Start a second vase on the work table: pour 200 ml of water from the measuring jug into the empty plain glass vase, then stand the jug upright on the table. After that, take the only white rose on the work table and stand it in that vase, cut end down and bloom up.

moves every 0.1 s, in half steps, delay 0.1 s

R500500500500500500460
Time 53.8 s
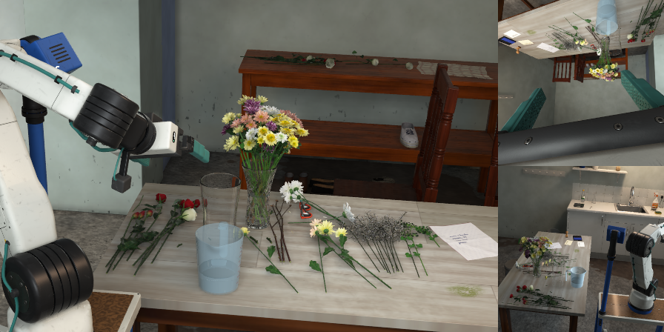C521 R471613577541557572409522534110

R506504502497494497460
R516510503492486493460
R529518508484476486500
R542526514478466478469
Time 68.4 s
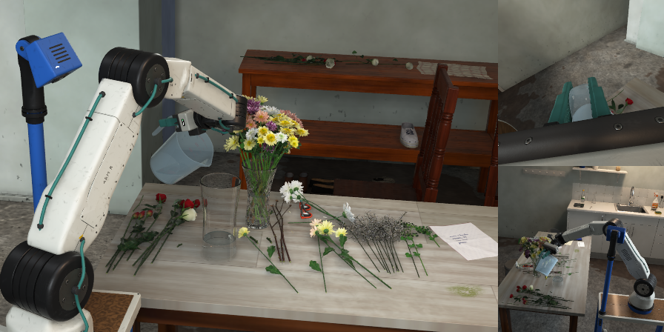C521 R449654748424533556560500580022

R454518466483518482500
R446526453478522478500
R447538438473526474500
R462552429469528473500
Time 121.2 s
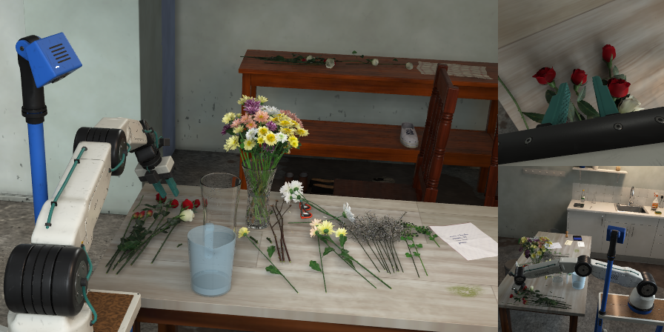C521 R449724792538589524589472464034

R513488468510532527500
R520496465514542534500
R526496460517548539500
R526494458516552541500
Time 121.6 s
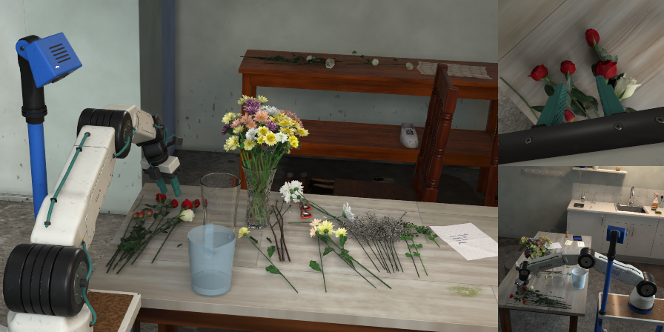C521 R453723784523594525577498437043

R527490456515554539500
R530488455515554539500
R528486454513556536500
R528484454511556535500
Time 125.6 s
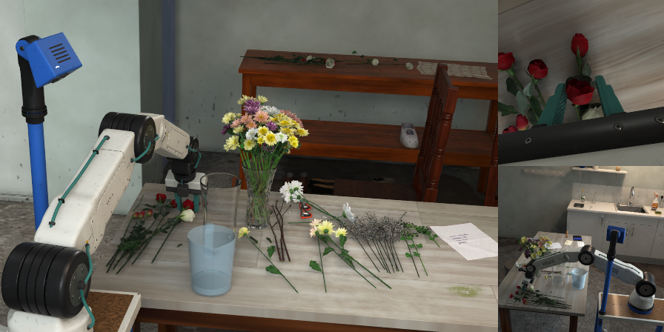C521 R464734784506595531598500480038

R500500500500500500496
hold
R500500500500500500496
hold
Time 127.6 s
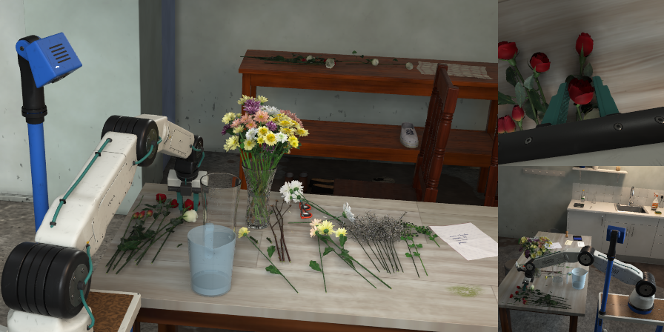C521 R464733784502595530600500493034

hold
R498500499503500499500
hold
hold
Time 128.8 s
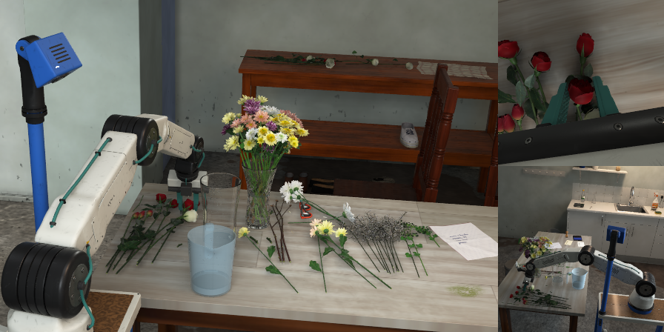C521 R464733784500595530600501497034

R500500500505498497500
hold
R500500500503500499500
hold
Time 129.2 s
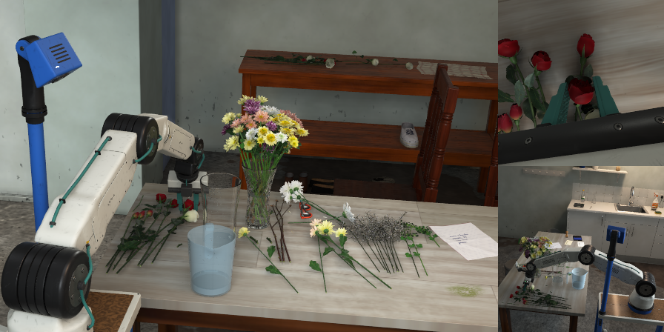C521 R464734784501595532600500497034

hold
hold
R500500500500500500516
hold
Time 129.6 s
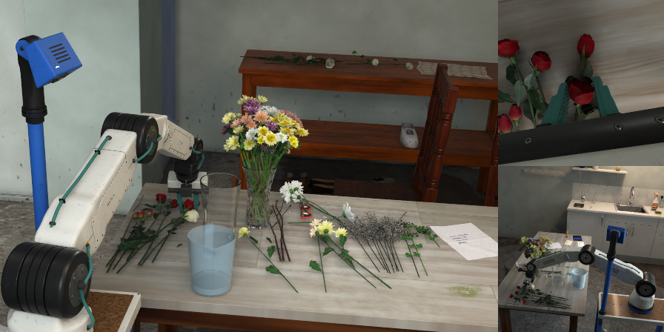C521 R464734784501594533600499497034

hold
hold
hold
hold
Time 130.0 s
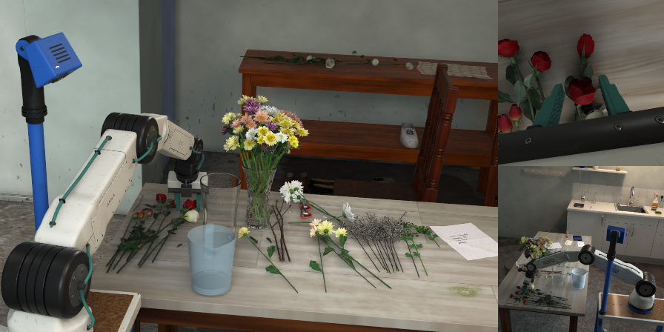C521 R464734784501594533600499497050

R499494497
R499480491
R500462487
R499448485
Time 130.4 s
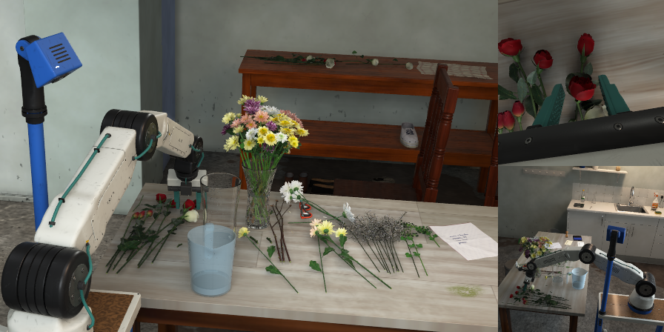C521 R464730782501594533600499497050

R492444487499504502482
R480458502497512501500
R467476523498520499500
R456492538498526499500
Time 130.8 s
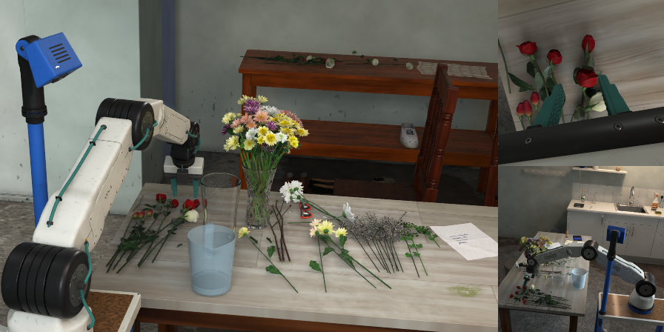C521 R460720783504595532599500489050

R452498543497528501500
R460502537497524501500
R475500525500516500500
R490500511
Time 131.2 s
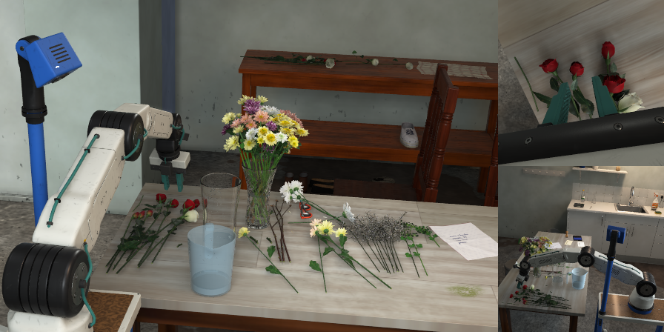C521 R452720791509595529596500472032

hold
hold
R501514504
R501528509
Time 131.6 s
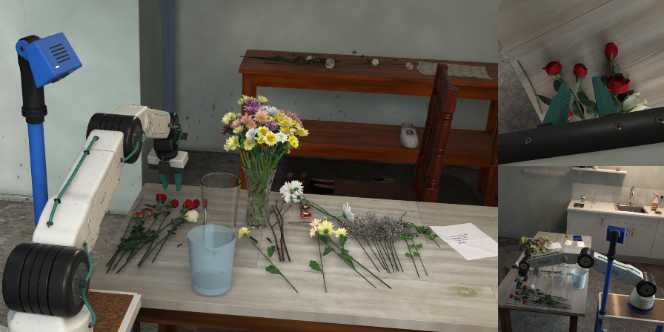C521 R452721792509595530596500471032

R503540511
R502540513
R503542511
R503538511
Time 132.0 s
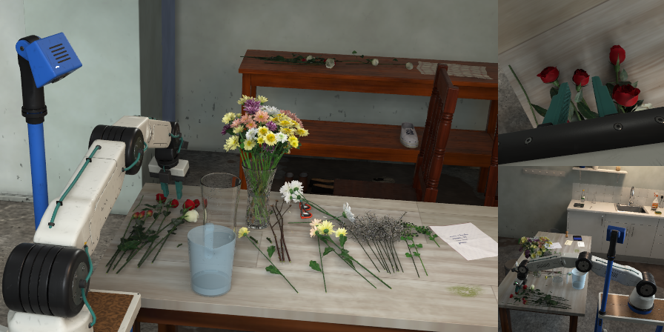C521 R452730794509595529596500471032

R504534512
R503528509
hold
R500504500
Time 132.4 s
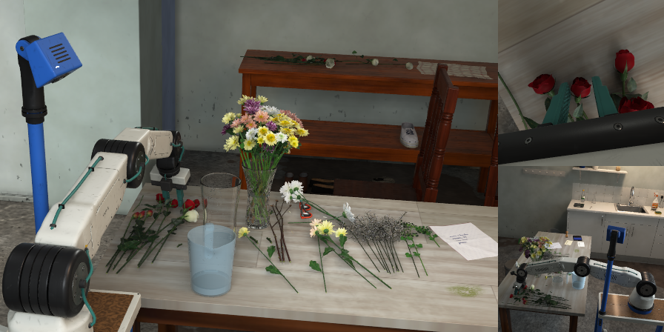C521 R453736796509595529596500471032

hold
R500500500500500500496
hold
hold
hold
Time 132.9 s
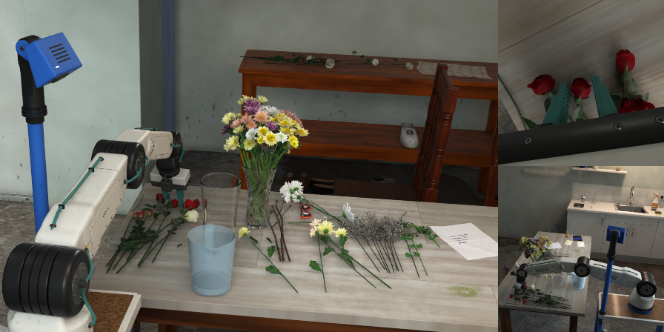C521 R453736796509595529596500471032

R500500500500498500496
hold
R500498500500500500496
hold
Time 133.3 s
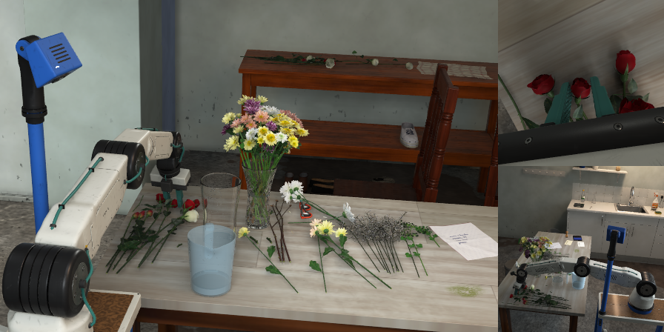C521 R453736796509595530596500472028

R498500499500500500506
hold
R500500500500500500506
R500498500
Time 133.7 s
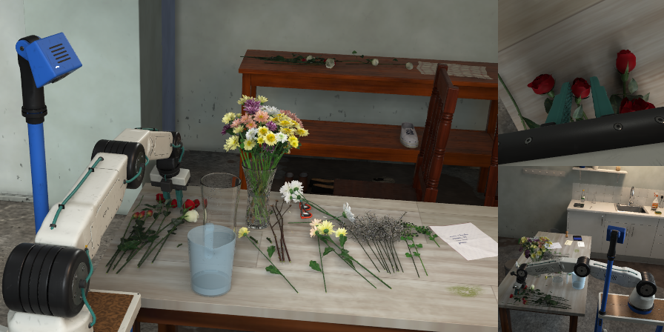C521 R453736796509595530596500472027

R501496503493500502500
R500492500487500502500
R499498496489500501500
R499496497497502501506
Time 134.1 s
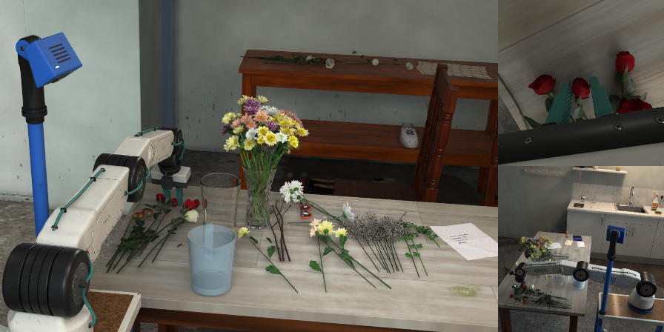C521 R453735796508597523596499472027

R503500499499508502500
R505500497499514504500
R504502495501516504500
R504498495503514503500
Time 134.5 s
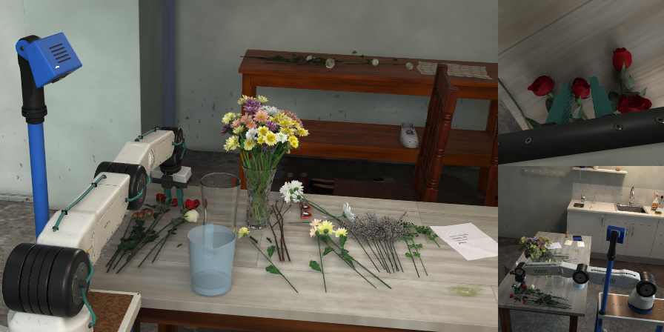C521 R453735795507597523593501464027

R501498496508510503500
R501504498508504503500
R500502500508502501500
R500504500506500500500
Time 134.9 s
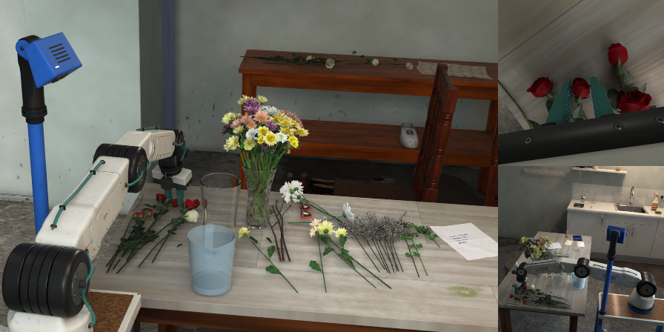C521 R454736795507596528591505459027

hold
hold
R501502498
hold
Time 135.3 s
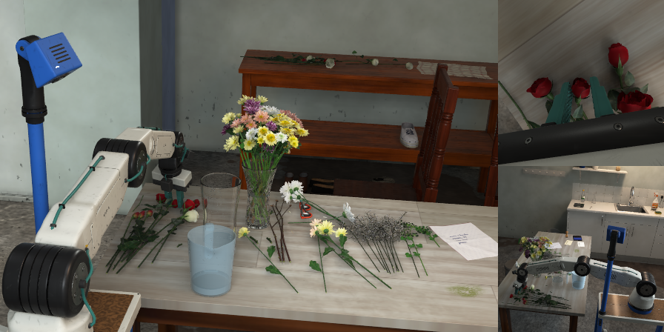C521 R454736795507595529591505460027

R500500500500500500510
R500500500500500500507
hold
hold
hold
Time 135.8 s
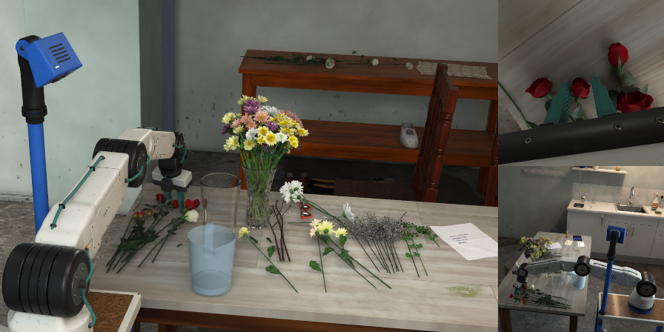C521 R454736795507595529591505460033

hold
R498496499
R497482495
R497466489
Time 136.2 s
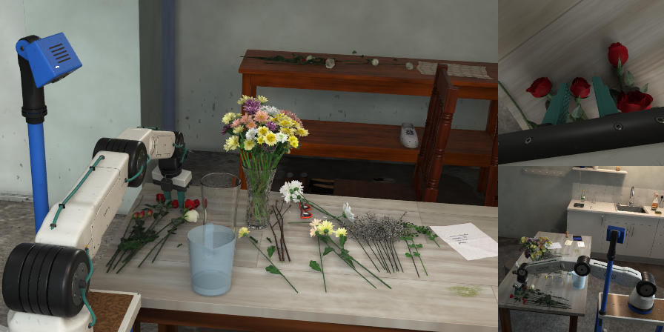C521 R453735795507595529591505460034

R497444482500502500500
R497434478501506503509
R504442474504520508500
R514462471504536514500
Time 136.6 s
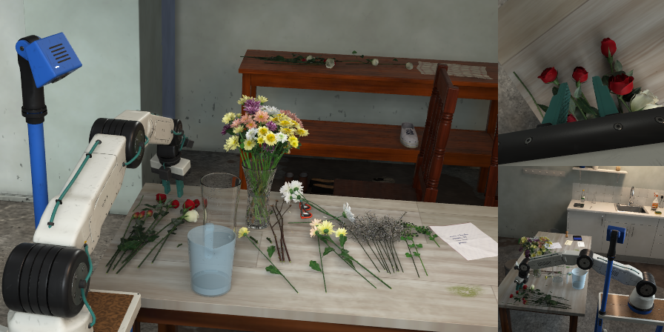C521 R453722790507595530588508453034

R522478465506550521500
R526488458506562525500
R528490452508570528500
R527490450508574528500
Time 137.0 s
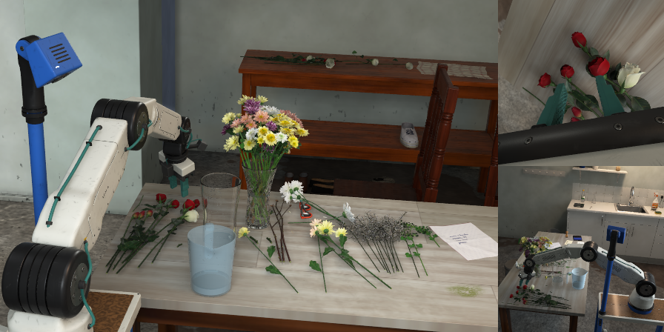C521 R459719781504594533556525421043

R528490446508574528500
R527492444508572528500
R525492443506566525500
R519494449505556523500
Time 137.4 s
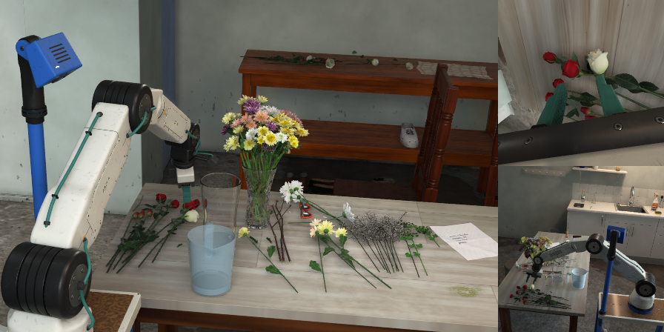C521 R465717769503593537501537407043

R514496463503542518500
R511498474503528511500
R502498486503514505500
R499500496499504502500
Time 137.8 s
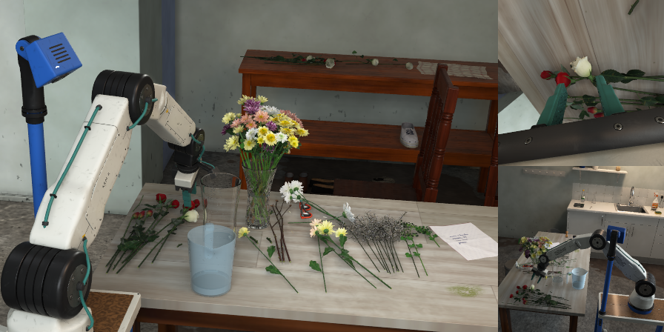C521 R467716763503592538476538411043

hold
hold
R504514508
R506530515
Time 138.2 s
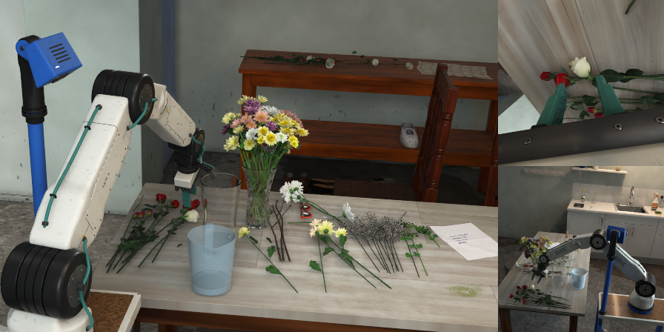C521 R467717763503593538476537410043

R507544517500502500500
R504548518
R504548520
R503542518
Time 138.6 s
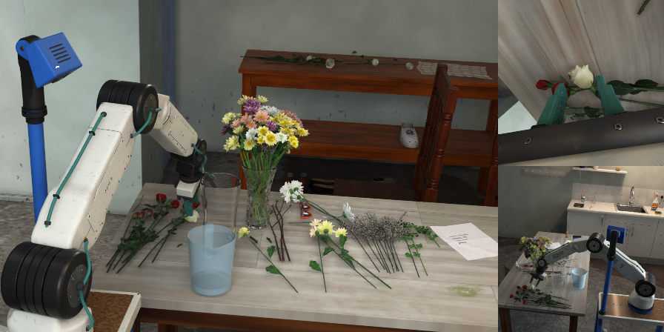C521 R468728768503593537475537411043

R502534513
R501528511
R500514506
R499504502
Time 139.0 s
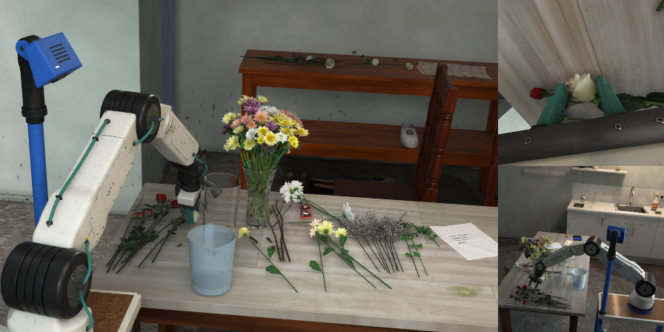C521 R468734770503593537475537411043

hold
R500500500500500500497
hold
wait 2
R500500500500500500497
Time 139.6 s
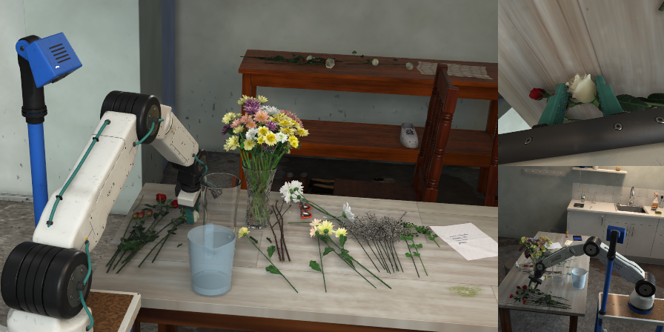C521 R468734770503593538475537411040

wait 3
R500480500505500497500
R501458498509500497500
R501436496512500496500
R503424497515500494500
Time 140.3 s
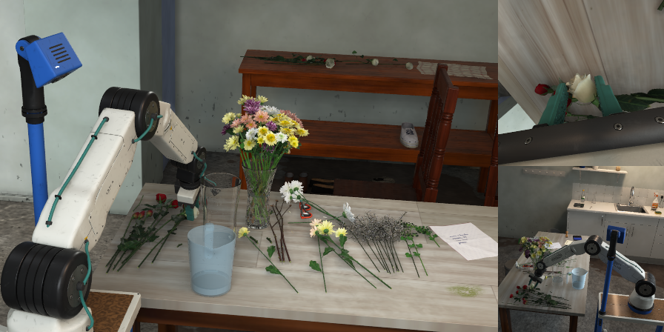C521 R469728770505591542475542413040

R501412496515500494500
R502414494514500496500
R503432497512500496500
R503456499508500496500
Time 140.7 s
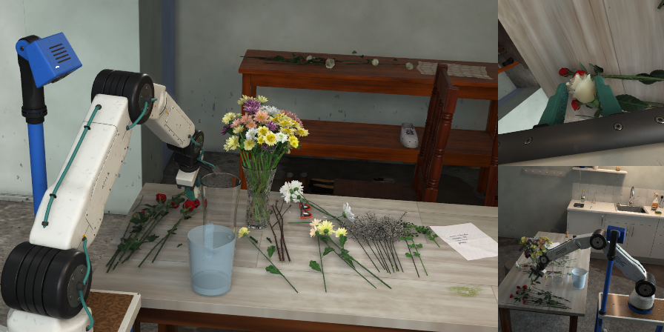C521 R469709769508585552477552418039

R500478500
hold
hold
hold
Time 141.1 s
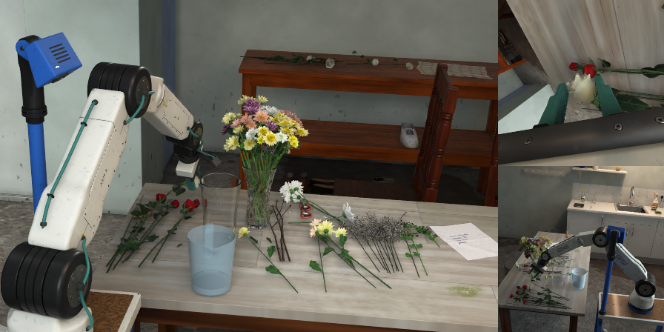C521 R469705769509584554478554419039

R491492497500496506500
R480478496499490515500
R473446491504484520500
R471416484513480523500
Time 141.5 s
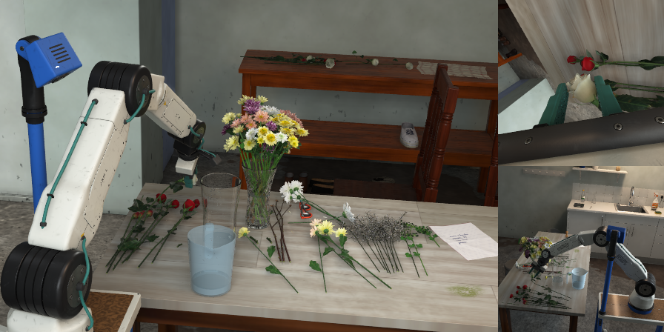C521 R466700768498584555479553418039

R487392475521484520497
R506382468526490511500
R520378465528496503500
R529378463530500499500
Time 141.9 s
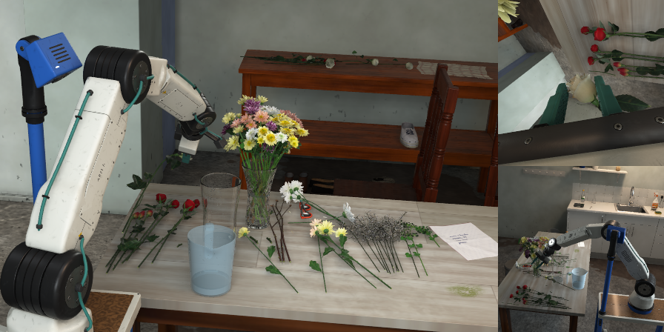C521 R465678763486573567480564426039

R535378465531500495500
R538380466532502494500
R541380465534502494500
R544380464535502495500
